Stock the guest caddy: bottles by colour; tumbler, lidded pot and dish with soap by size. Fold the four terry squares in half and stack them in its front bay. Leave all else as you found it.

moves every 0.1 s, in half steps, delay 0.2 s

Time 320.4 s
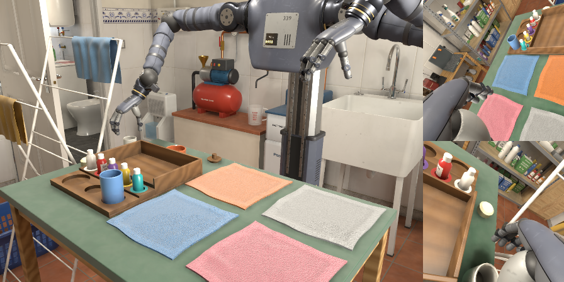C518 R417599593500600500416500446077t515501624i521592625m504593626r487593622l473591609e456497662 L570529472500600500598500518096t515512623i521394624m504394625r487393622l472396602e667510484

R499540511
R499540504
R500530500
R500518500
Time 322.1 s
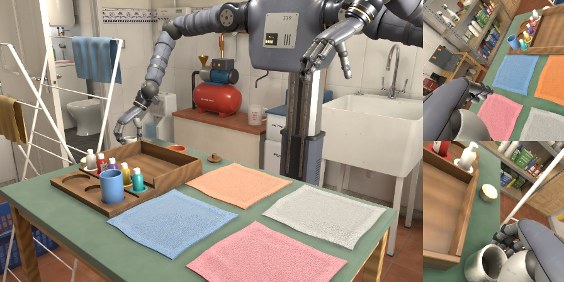C518 R416611597500600500415500447051t515513625i521580625m504578626r487577622l472578609e457505662 L569529472500600500598500518096t515512623i521394624m504394625r487393622l472396602e667510484

Rt501520497i499488499m500492499r500497500l500498500
Ri499487499m500491499l500497500
Rt501518497
Rt501516497i500489498m501493498
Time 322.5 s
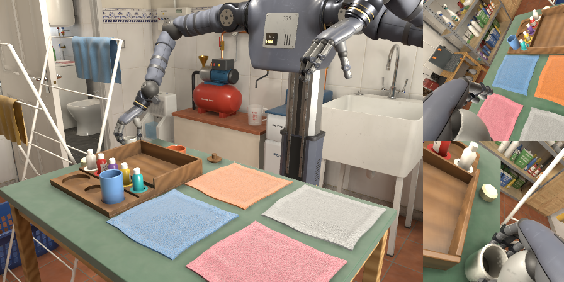C518 R416611597500600500415500447047t515516624i521578625m504578625r487573622l472575610e457505662 L569529472500600500598500518096t515512623i521394624m504394625r487393622l472396602e667510484

Rt500513498i500491499m501495499
Rt500509499i500494499m501496499
R500492500t500508499i499495499
R500482500t500508499
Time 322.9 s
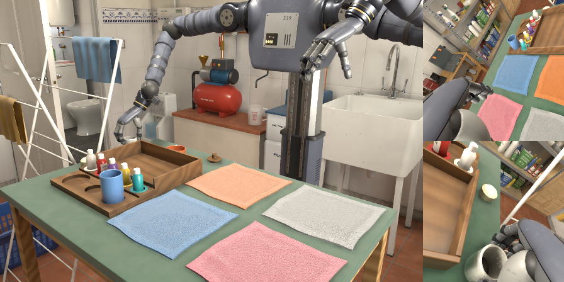C518 R416611597500600500415500447047t515515624i522577626m504577626r487571622l472572610e457505662 L570529472500600500598500518096t515512623i521394624m504394625r487393622l472396602e667510484

R500468500
R500456500t501511499
R500446500t501512498i500494499
R501444498t501513498i500493499
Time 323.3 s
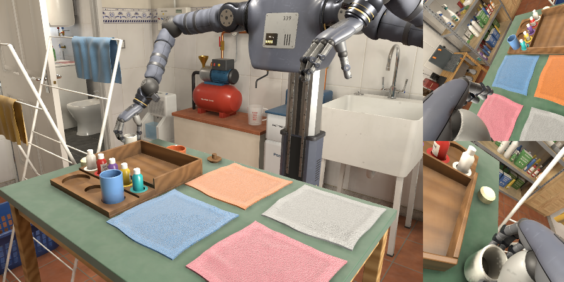C518 R416607597500600500415500447048t515514624i521577625m504577626r487571622l472572610e457501663 L569529472500600500598500518096t515512623i521394624m504394625r487393622l472396602e667510484

R499448488
R498454476m500495499
R497460455
R495466439
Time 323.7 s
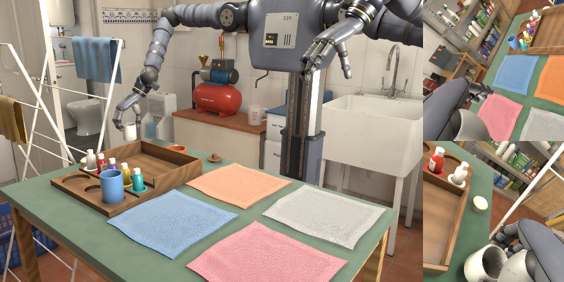C518 R416596596500600500415500447047t515515624i522577625m504577626r487571622l472572610e456491662 L570529472500600500598500518096t515512623i521394624m504394625r487393622l472396602e667510484

R493472432
R494474427
R494480421
R493486417e493594467
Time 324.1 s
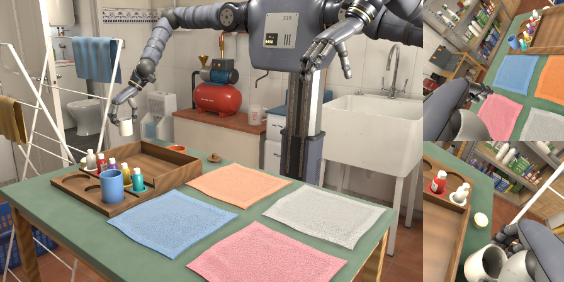C518 R415588584500600500415500447047t515515624i522577625m504577626r487571622l472572610e456496662 L570529472500600500598500518096t515512623i521394624m504394625r487393622l472396602e667510484

R493492411e491594451
R494494406501498502500e489590435
R496498406
R494498406500498500500
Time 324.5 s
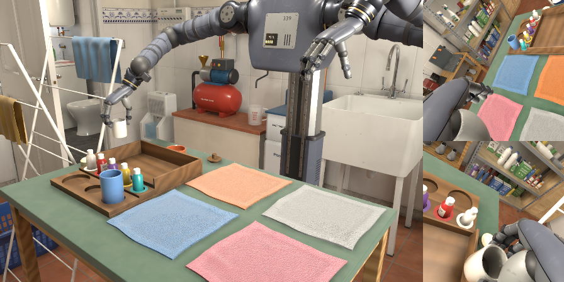C518 R414585566500600500415500447047t515515624i522577625m504577626r487571622l472572610e455516655 L569529472500600500598500518096t515512623i521394624m504394625r487393622l472396602e667510484

R494498406498496501500
R494498406
R496498406
R494496406501498502500
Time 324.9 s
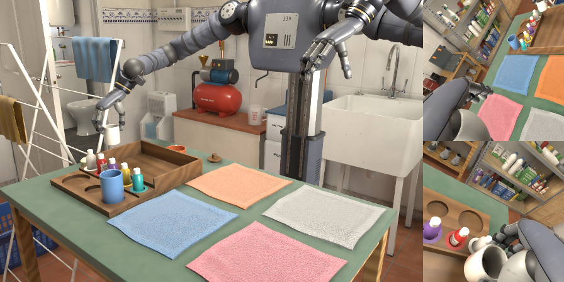C518 R413585545500600500416500446047t515515624i522577625m504577626r487571622l472572610e453532637 L569529472500600500598500518096t515512623i521394624m504394625r487393622l472396602e667510484

R494498406
R495498408500498500500
R496504414
R494508421498498501500
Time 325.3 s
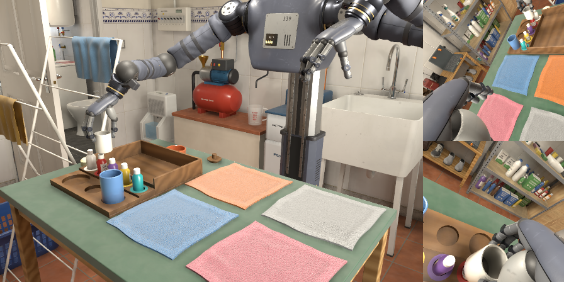C518 R411584524500600500417500445047t515515624i522577625m504577626r487571622l472572610e453539616 L569529472500600500598500518096t515512623i521394624m504394625r487393622l472396602e667510484

R492518436
R492528453
R494536469
R495538483
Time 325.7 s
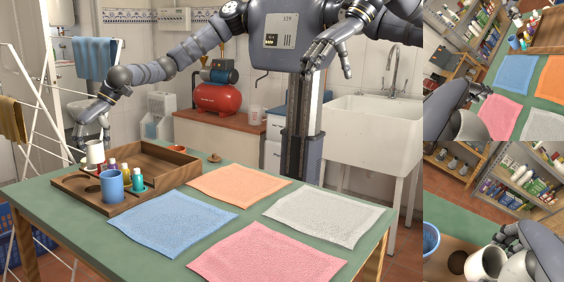C518 R410586508501600500418501443047t515515624i522577625m504577626r487571622l472572610e455540597 L570529472500600500598500518096t515512623i521394624m504394625r487393622l472396602e667510484

R498538492e507504488
R499542498e508504492
R500540500
R501536502
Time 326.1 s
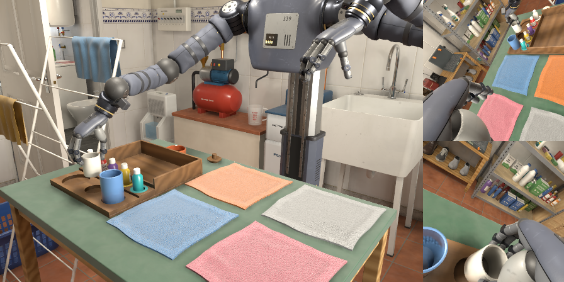C518 R409595501500600500418500443047t515515624i522577625m504577626r487571622l472572610e458541591 L569529472500600500598500518096t515512623i521394624m504394625r487393622l472396602e667510484

R501526502
R501516502
hold
R500502500
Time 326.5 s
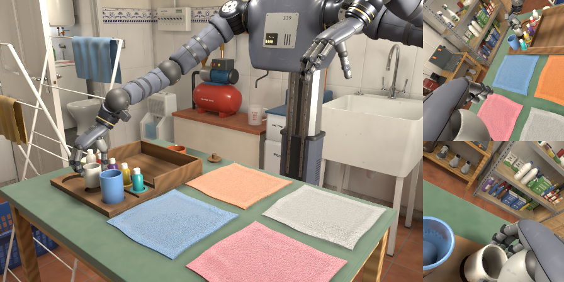C518 R409603501500600500418500443047t515515624i522577625m504577626r487571622l472572610e460543589 L569529472500600500598500518096t515512623i521394624m504394625r487393622l472396602e667510484

R500500500
hold
hold
hold
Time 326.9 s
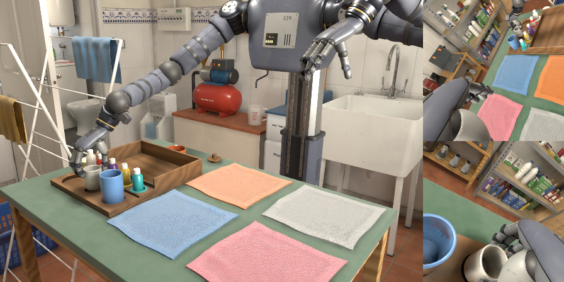C518 R409604501500600500418500443047t515515624i522577625m504577626r487571622l472572610e460543589 L569529472500600500598500518096t515512623i521394624m504394625r487393622l472396602e667510484

R500502500
R500504500
R500510500
R501514502
R501516502
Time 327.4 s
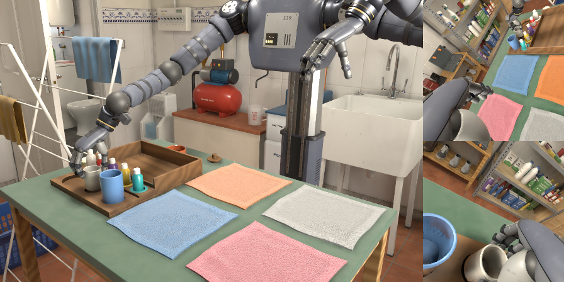C518 R409605501500600500418500443047t515515624i522577625m504577626r487571622l472572610e460543589 L569529472500600500598500518096t515512623i521394624m504394625r487393622l472396602e667510484

R500516500
R500512500
R500508500
hold
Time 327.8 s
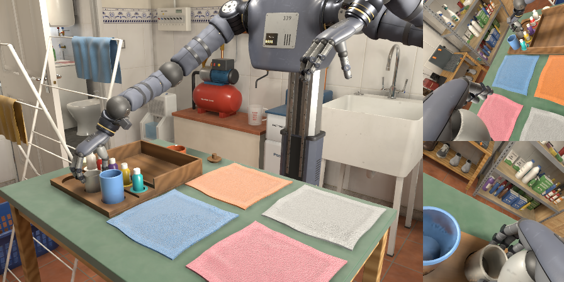C518 R409609501500600500418500443047t515515624i522577625m504577626r487571622l472572610e461544588 L569529472500600500598500518096t515512623i521394624m504394625r487393622l472396602e667510484

hold
Rt500509499i499494499m501496499
Rt500503500i500498500m500499500
Rt500499500i500501500m500501500r500501500l500501500
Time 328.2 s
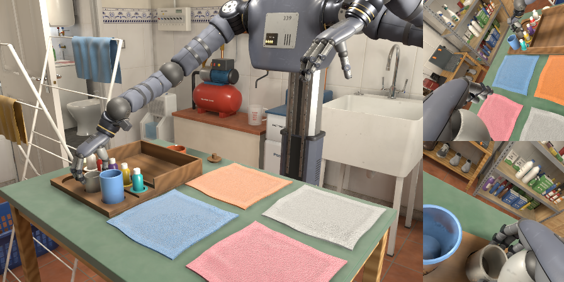C518 R409609501500600500418500443047t515515624i521577625m504577626r487571622l472572610e462544588 L570529472500600500598500518096t515512623i521394624m504394625r487393622l472396602e667510484

Rt500498500i500502500m500502500r500503500l500503500
Rt500497500i500504500m500504500r500504500l500504500
Rt500496500i500505500m500505500r500505500l500505500
Rt500493500i500508500m500509500r500514500l501513500
Rr500513500
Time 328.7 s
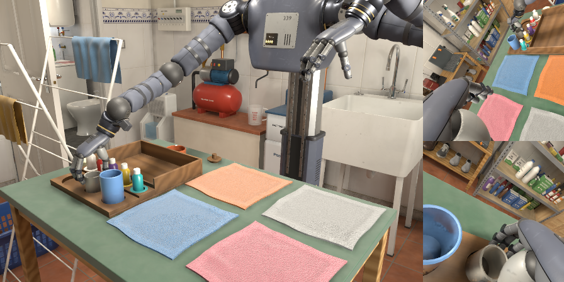C518 R409609501500600500418500443052t515512624i521579625m504579626r487573622l472575610e462544588 L570529472500600500598500518096t515512623i521394624m504394625r487393622l472396602e667510484

Rr500511499
Rt500499500r500504499l500504499
hold
hold
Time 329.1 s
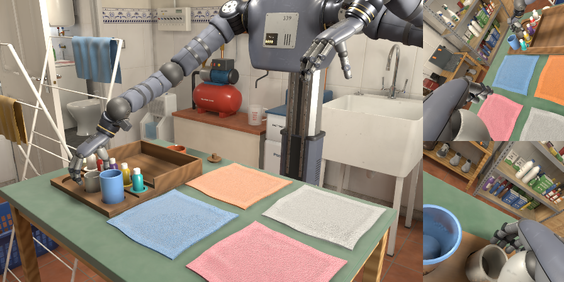C518 R409609501500600500418500443066t515506624i521587625m504587626r487586622l473587610e462544588 L570529472500600500598500518096t515512623i521394624m504394625r487393622l472396602e667510484

R500490500
R500478500
R498462501
R501450502
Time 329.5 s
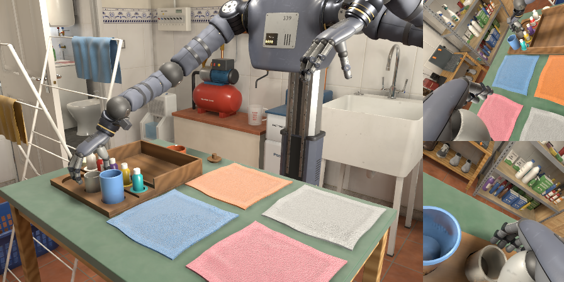C518 R409608501500600500418500443067t515505624i521587625m504588626r487588621l472590609e461544588 L569529472500600500598500518096t515512623i521394624m504394625r487393622l472396602e667510484

R502444501
R503446503
R502466501
hold
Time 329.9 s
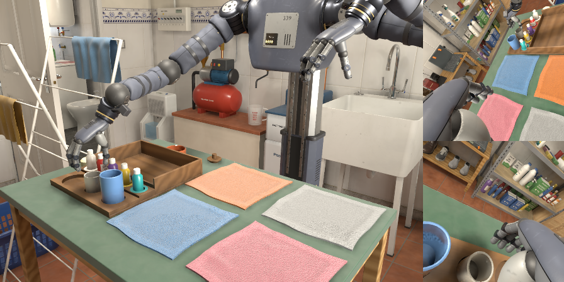C518 R409597502500600500418500443067t515505624i521587625m504588626r487588621l472590609e459542591 L570529472500600500598500518096t515512623i521394624m504394625r487393622l472396602e667510484

hold
hold
R521492515500494500500t500509500i500491500m500492500r500491500l500492500
R544484534500490500500t500513500i500487500m500488500r500487500l500489500e488506559
R561490550500486500500t500512500m500488500l500489500e489508575
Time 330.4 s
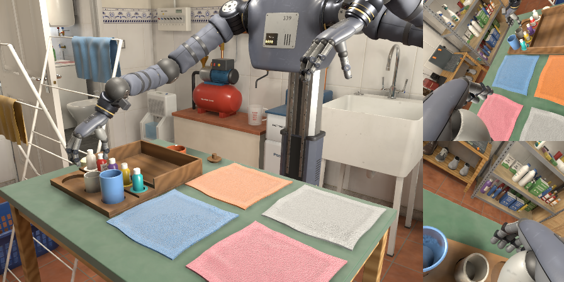C518 R409594502500600500418500443067t515505624i521587625m504588626r487588621l472590609e458541592 L569529472500600500598500518096t515512623i521394624m504394625r487393622l472396602e667510484

R571500558500482500500t500503500i499499500m500499499r500495500l500495500e496510582
R575504559500482500500t501509499i499496499m500498499r500498500e501508582
R577504558502482499500t500499500i500499500m500499500l500499500e502502578
R577506558501482498500t500506499i500495500m500495500e503498574
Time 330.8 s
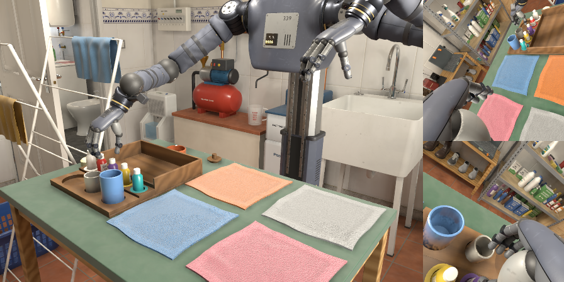C518 R422592511499600500424499435044t515517624i521575625m504577626r487576621l472578609e456543607 L570529472500600500598500518096t515512623i521394624m504394625r487393622l472396602e667510484

R577506558499482498500t500498500i500500501m500498500e502492572
R577506558499482498500t500505500i500498500
R575504559502482499500t500498501i500502500
R575504559502482499500i500501500
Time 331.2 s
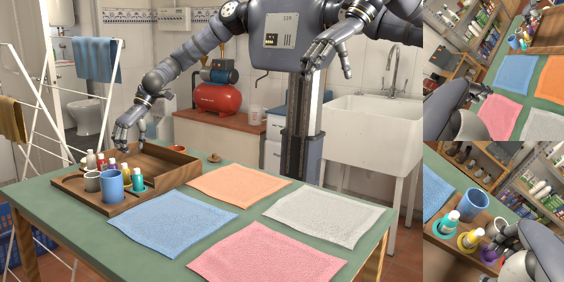C518 R439593524499600500434499425037t515521624i521573625m504574625r487575621l472577609e457543624 L570529472500600500598500518096t515512623i521394624m504394625r487393622l472396602e667510484

R577506558499482498500
R577506557499482498500
R574506555502482499500
R574510553502484499500
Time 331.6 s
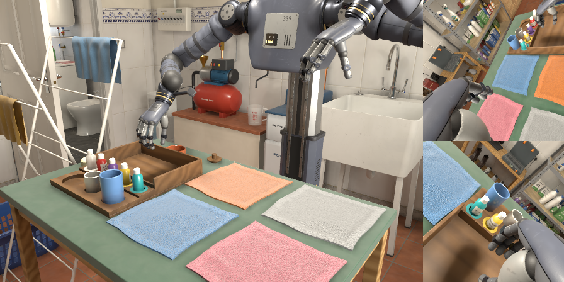C518 R455594537500600500444499417040t515520625i521574625m504575625r487575621l472577609e458540638 L570529472500600500598500518096t515512623i521394624m504394625r487393622l472396602e667510484

R573514551499486498500
R572516547499486498500
R570518546502486499500
R570518546500486500500e513490526
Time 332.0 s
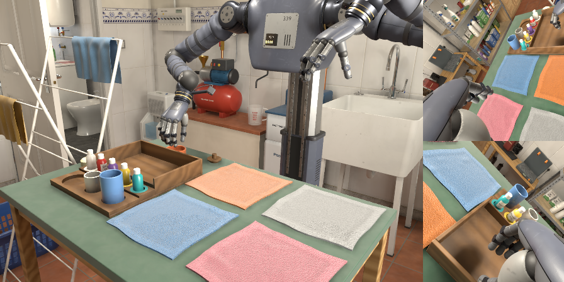C518 R472596549500600500455500411040t515519625i521574626m504575625r487575621l472577609e461536649 L570529472500600500598500518096t515512623i521394624m504394625r487393622l472396602e667510484

R570518546500486500500
R565522543500488500500
R558528541500490500500
R551534536502492499500
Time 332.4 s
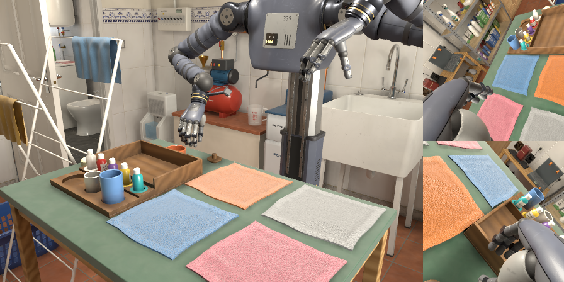C518 R488600560500600500465500406040t515519625i521574626m504575625r487575621l472577609e464534655 L570529472500600500598500518096t515512623i521394624m504394625r487393622l472396602e667510484

R542536533501494498500
R531538525499494498500
R522538519500496500500
R511534510500498500500
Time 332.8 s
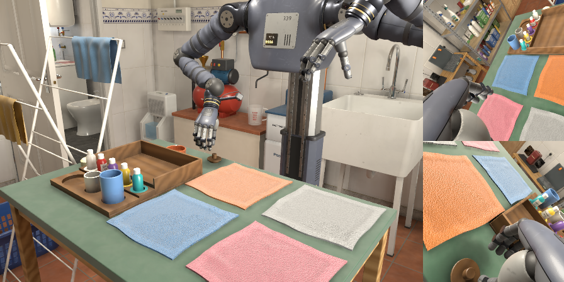C518 R499607568500600500471500404040t515519625i521574626m504575625r487575621l472577609e469535660 L570529472500600500598500518096t515512623i521394624m504394625r487393622l472396602e667510484

R505532503
R502524499
R500514500
R498506501
